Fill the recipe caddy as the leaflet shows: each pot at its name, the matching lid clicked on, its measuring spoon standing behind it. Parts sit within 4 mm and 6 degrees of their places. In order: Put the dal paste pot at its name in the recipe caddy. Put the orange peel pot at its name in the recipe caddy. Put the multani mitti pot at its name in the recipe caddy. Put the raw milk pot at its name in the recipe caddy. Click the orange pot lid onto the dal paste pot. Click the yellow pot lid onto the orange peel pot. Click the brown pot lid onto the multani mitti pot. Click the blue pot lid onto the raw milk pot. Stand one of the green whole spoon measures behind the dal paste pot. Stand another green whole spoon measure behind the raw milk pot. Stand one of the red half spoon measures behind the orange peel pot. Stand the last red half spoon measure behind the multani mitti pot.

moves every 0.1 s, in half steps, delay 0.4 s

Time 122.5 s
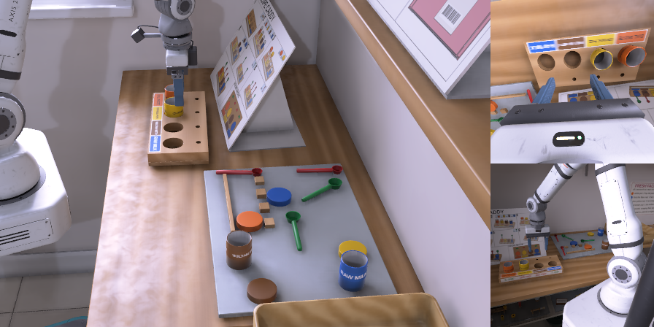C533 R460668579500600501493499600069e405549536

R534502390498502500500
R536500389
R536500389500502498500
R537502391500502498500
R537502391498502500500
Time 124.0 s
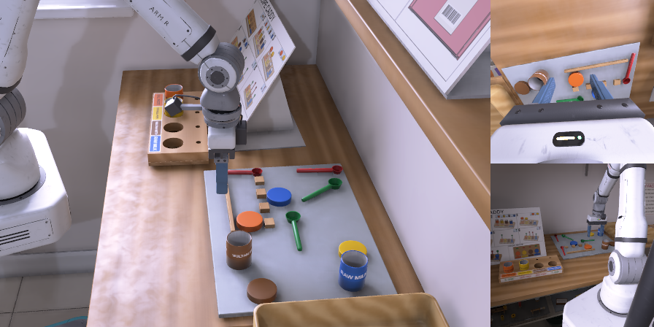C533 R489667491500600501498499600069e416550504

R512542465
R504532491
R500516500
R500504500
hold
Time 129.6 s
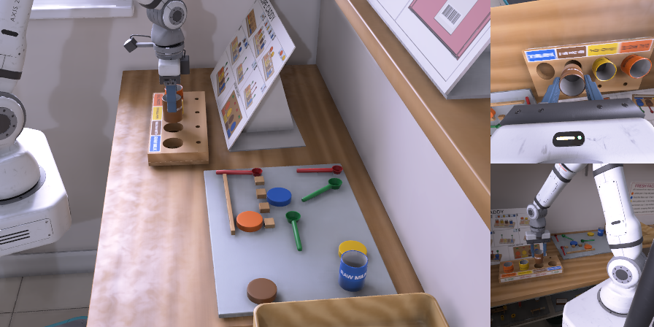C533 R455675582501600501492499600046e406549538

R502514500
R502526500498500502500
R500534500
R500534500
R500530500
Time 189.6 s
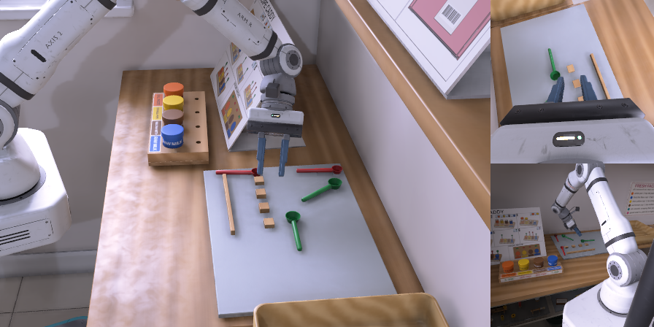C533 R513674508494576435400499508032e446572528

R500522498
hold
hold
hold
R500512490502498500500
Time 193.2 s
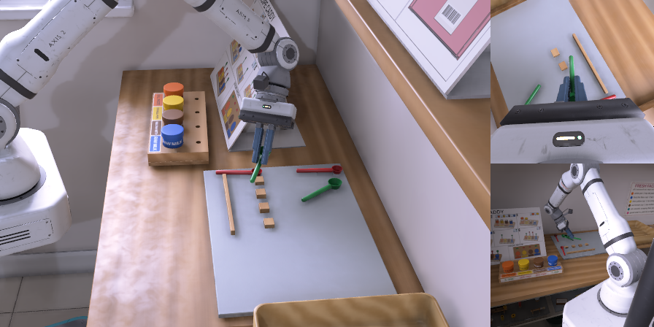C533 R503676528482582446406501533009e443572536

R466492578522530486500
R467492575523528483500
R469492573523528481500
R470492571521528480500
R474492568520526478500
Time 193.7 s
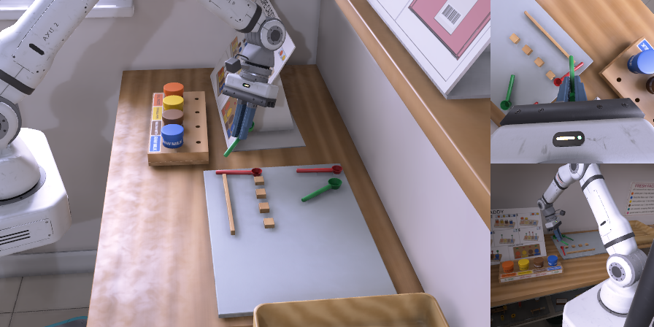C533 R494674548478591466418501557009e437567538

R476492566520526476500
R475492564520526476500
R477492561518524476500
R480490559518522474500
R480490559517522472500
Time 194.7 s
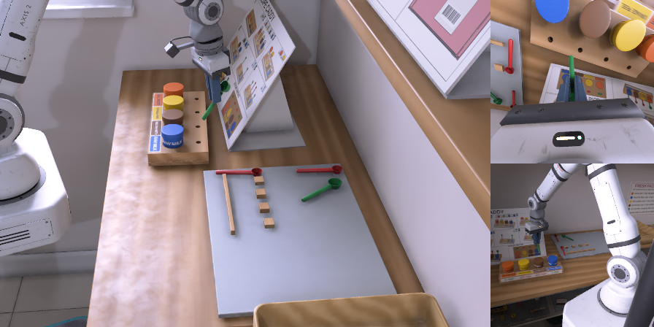C533 R480670585513599506454500589009e414553539

R484490546509520470500
R484488546508520468500
R485488550508520466500
R482486556506518466500
R474492566505516473500
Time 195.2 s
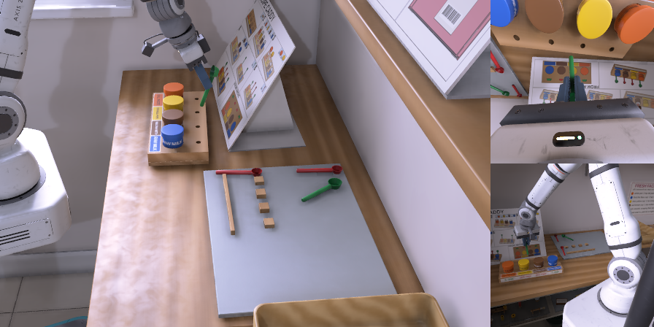C533 R475667598541590511472501596009e405550543

R467504575504512479500
R476520555502506487500
R488532525
R499524504
R500510498
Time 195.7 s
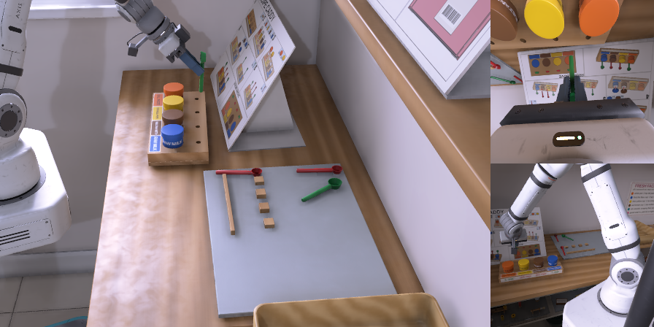C533 R469665613566575507489501599009e399553553

hold
R500500498
hold
R500512500
R500524502
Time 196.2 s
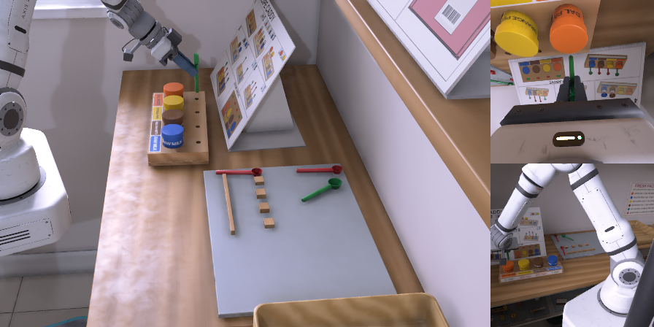C533 R466670621571571506491501600009e399558562

R500530502502500500500
R498526502
R498526500
R500530500
R502528500
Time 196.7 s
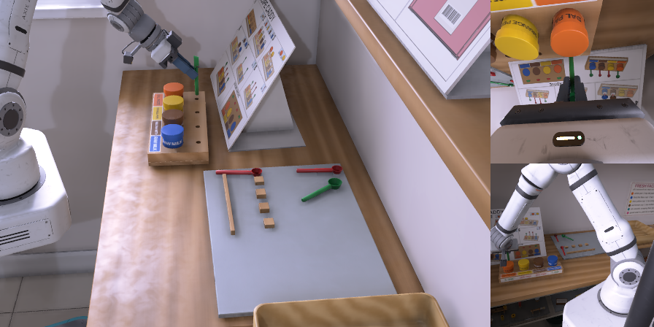C533 R466673621570571505492501600009e400559564

R500520498
R500510498
hold
R500504500
hold
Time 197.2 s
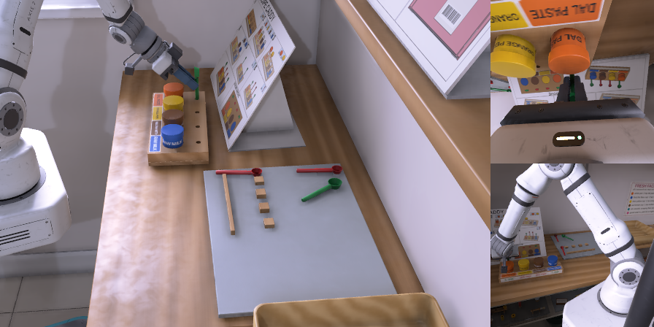C533 R466680621570571506491500600009e402563568

R500504500498500502518
hold
hold
hold
hold
hold
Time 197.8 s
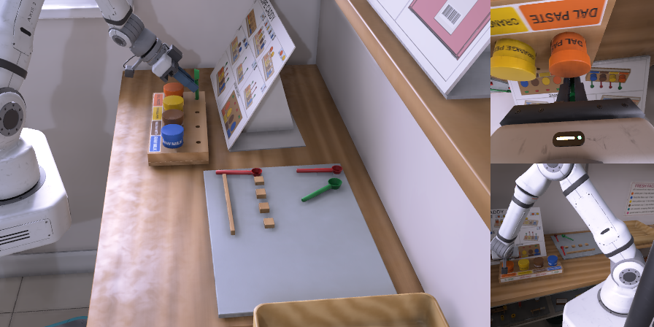C533 R466681621571570506491500600009e402564569

hold
R489488498
R475472497
R468450482
R472436460500498500506
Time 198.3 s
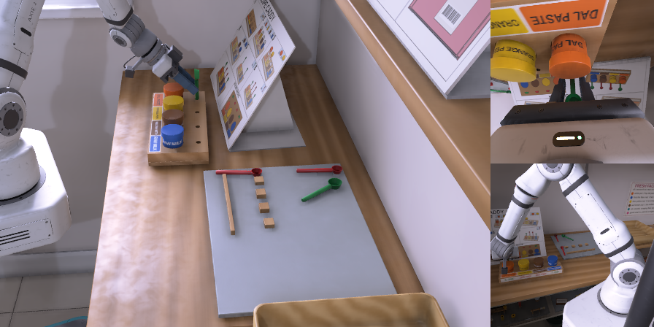C533 R466682621570571506491500600027e402564569

R498442437501496504500
R528460420498494511500
R549482412497490519500
R555494410497486525500
R551500415495486525500
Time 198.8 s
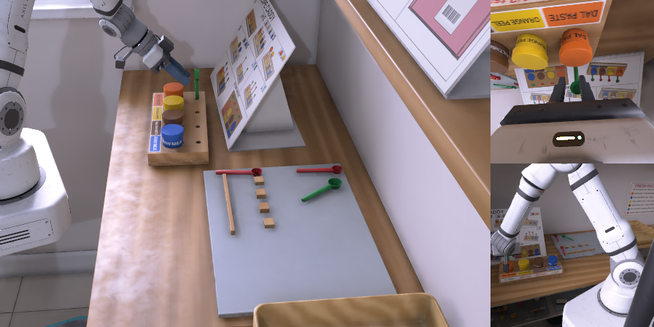C533 R460670615570571507490500600029e396554556

R547504426494488523500
R544506433496488521500
R543506435495488519500
R541506437493488520500
R544506439493488520500
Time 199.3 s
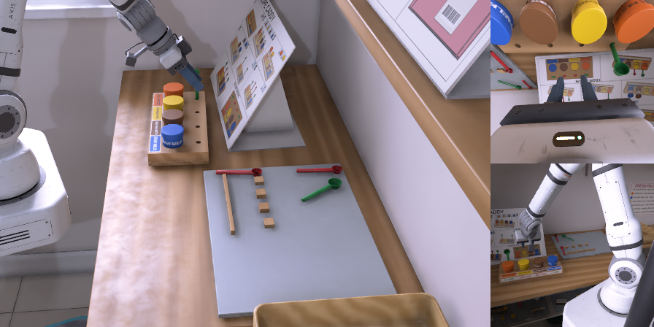C533 R472667594556582511481500598033e400548541

R549506436493486520500
R553506433494484521500
R560506430492484524500
R570508428488484525500
R576508427488482525500
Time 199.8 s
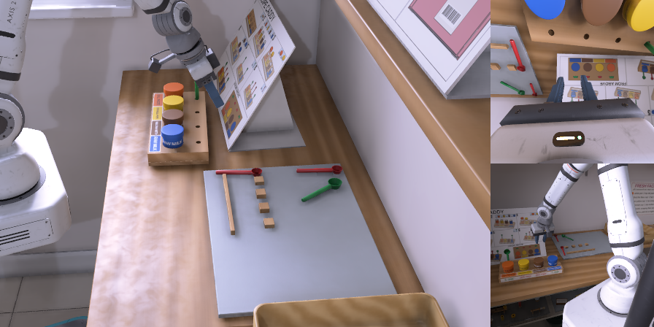C533 R484668576539591512470500595033e407548533

R579506430488482525500
R581504432486484525500
R583506434484484523500
R585506433484484523500
R585506433486484521500
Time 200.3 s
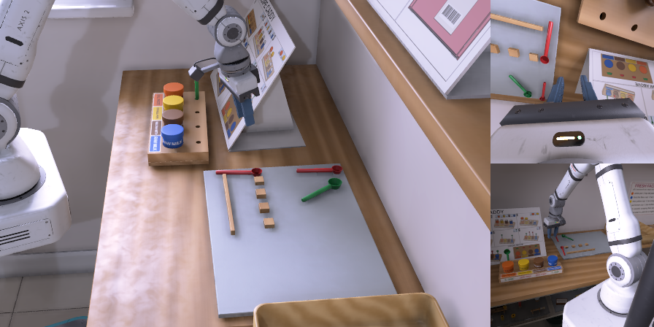C533 R501670557516598508456500590033e423555528

R585506433485484519500
R581508434485486519500
R574522437490490512500
R561536448495494505500
R537540469
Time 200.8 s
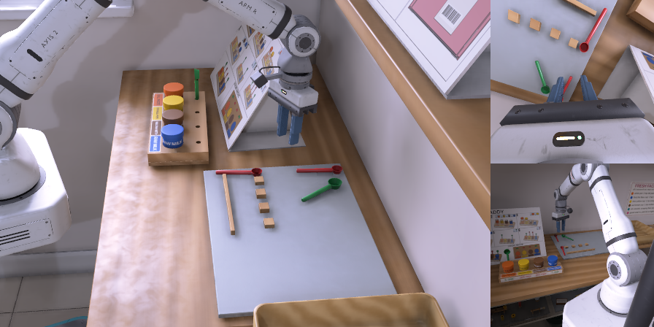C533 R524672539493600496443499582033e446572525

R514538489
R502522500
hold
hold
R498500500498500500500
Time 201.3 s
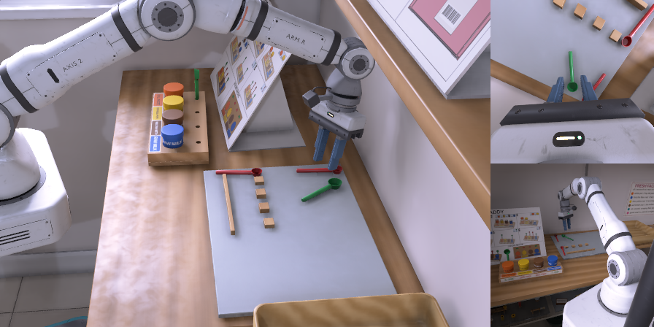C533 R541679524484598488437499577033e463593521

hold
R500500500500500500500
R500502500
R498514498502502498500
R493530497
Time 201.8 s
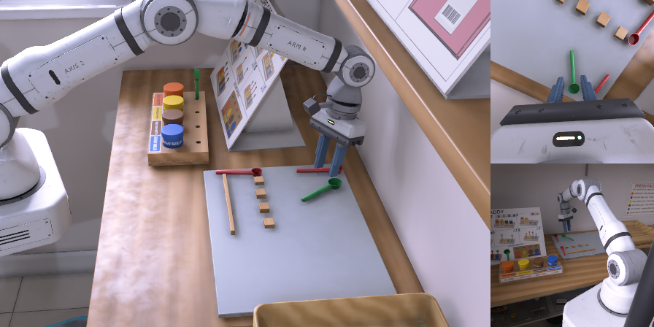C533 R541682524484598487437500577033e463594521

R491544496502504498500
R491552496504504497500
R495544497
R495530497
R498514498
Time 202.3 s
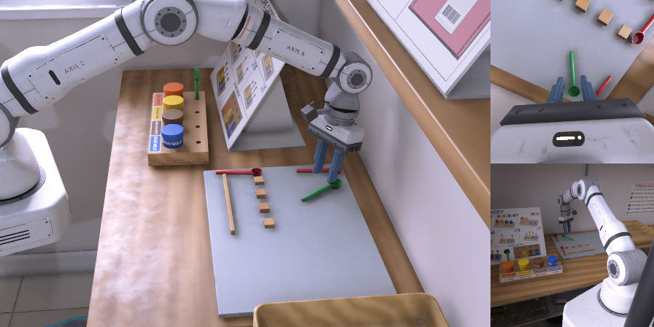C533 R541686524485598488438500578033e463594521

hold
R500500500
R500500500500500500468
hold
R500502500
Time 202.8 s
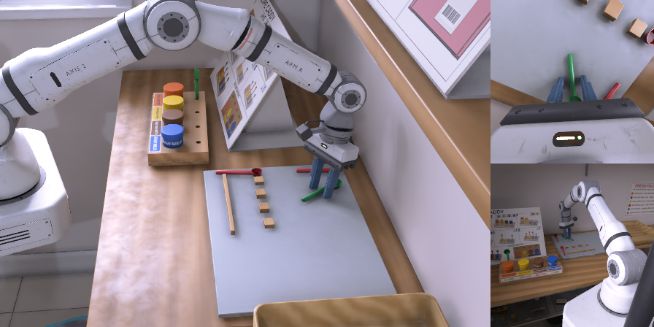C533 R539695523486598490439499579033e464597520

hold
hold
hold
hold
hold
R495484497500498500500
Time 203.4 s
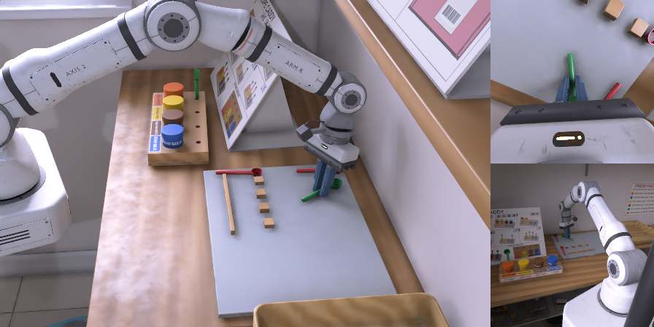C533 R540695523486598490439499579009e465597520

R492472491500492500500
R487474482500482500500
R481486475500472500500
R476496472500466500500
R476498472500464500500
R476498472500462500500
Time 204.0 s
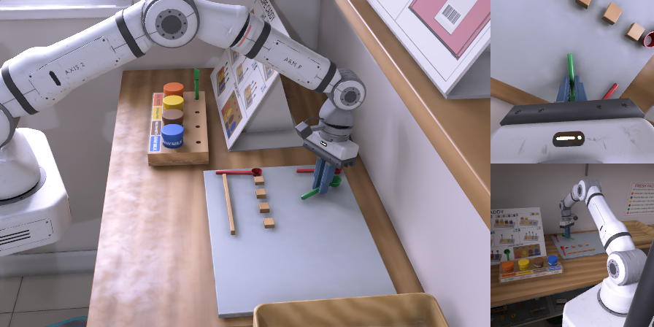C533 R538691522486598489435500576009e463593519

R474500470500462500500
R471500467500468500500
R469504465500476500500
R479518473500486500500
R490526488
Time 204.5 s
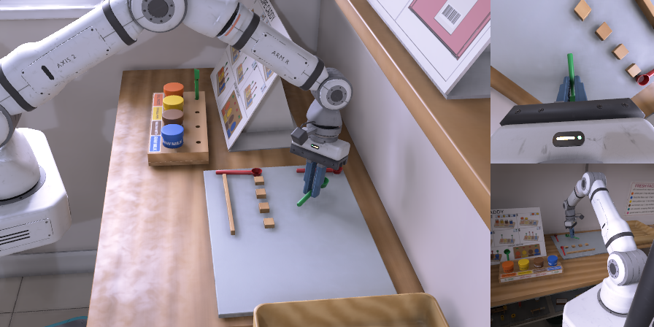C533 R533691515490598486416500554009e459586517

R495522497
hold
hold
hold
R502500502500500500517
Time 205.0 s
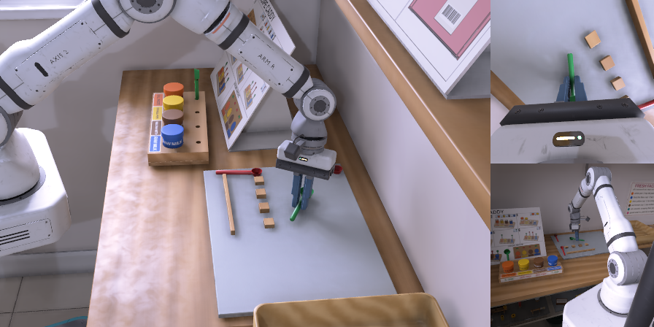C533 R527694508493598484407500538009e456582514

hold
R500500500
hold
hold
hold
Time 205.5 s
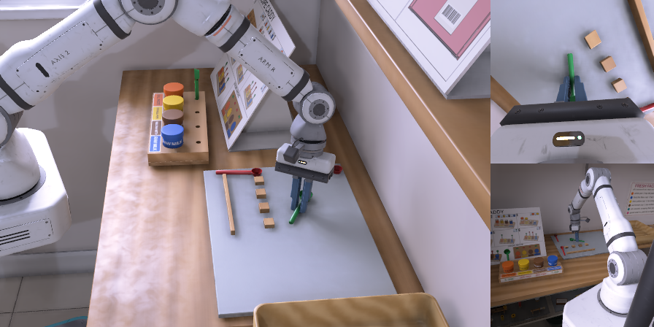C533 R527695508493598484407500538009e456582514

R500496500
R501484504498500500500
R503472507496500501500
R503472507487500506500
R501482504476500511500
R500490502470500514500
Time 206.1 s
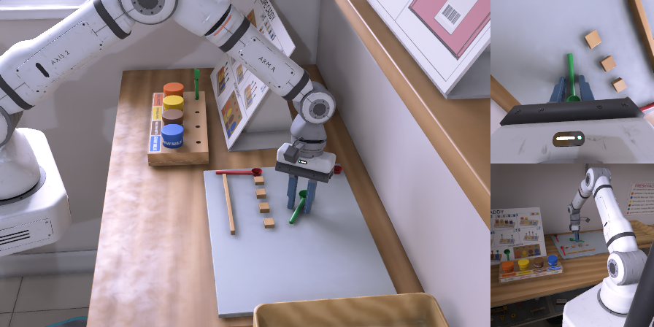C533 R527694508493598484407500538026e456582514

R500488502468500514500
R502488502466500512500
R503490506466500512500
R503490506466500514500
R503490506466500514500
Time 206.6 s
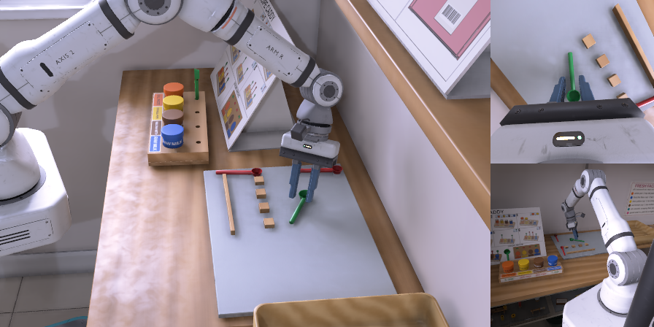C533 R527689510485593466407499538026e457584519

R501490508466498514500
R501490508468500512500
R507490515472500511500
R510492522478500510506
R511496526487500506500
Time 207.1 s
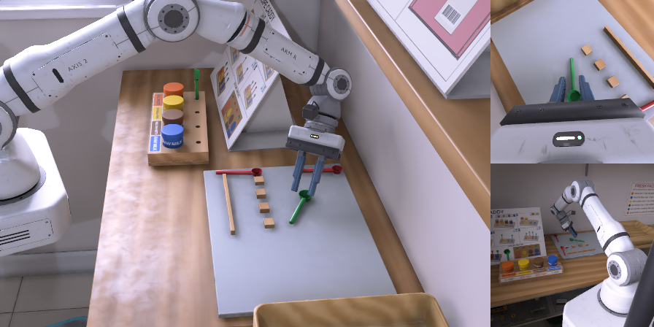C533 R528686511474573437408499538026e464599530

R509498525
R505498515
hold
hold
hold
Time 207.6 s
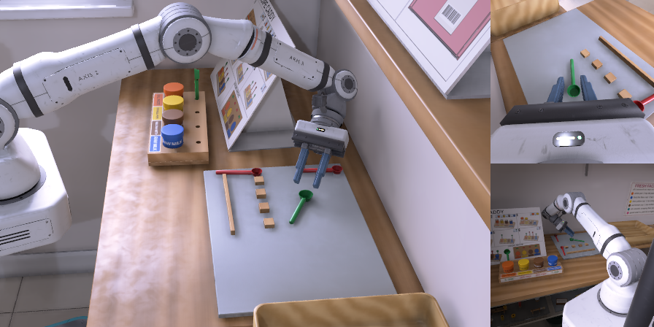C533 R530684516469560426408499539032e467610536

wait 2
R496510489500498500500
R492522477
R488532466498498498500
R485534464
R486530470
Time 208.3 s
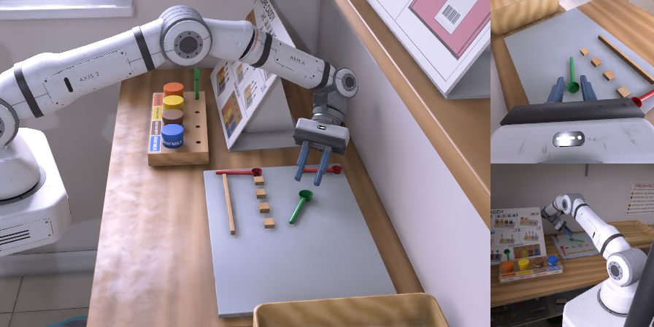C533 R531684518469560426408499538032e467612537

R490520478
R494510489
hold
hold
R500500500500500500469
